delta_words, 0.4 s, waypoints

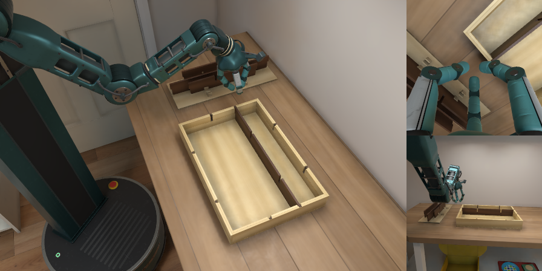R 69 734 817, 19 98 -4, -76 12 -64, 19, tips 0 -18 153, 16 9 153, -15 9 152. Base. Camera 846, -4 76 64, 100 6 0

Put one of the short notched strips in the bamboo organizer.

R left 43 down 19 away 136 tipaway 6 ccw 11 tipright 6 open 1t500500500i500500500m499501500 B500500500
